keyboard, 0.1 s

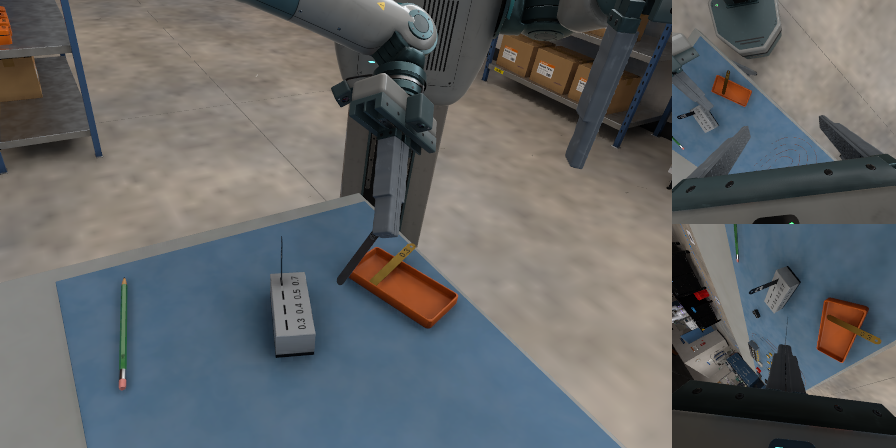R 86 346 478, -7 61 -79, 67 62 42, 0. L 303 199 398, 0 100 0, 99 0 -14, 128. Camera 468, 4 59 81, 100 -8 0

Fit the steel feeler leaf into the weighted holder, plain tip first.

R> a9 r3 s4 i1 e2 l3
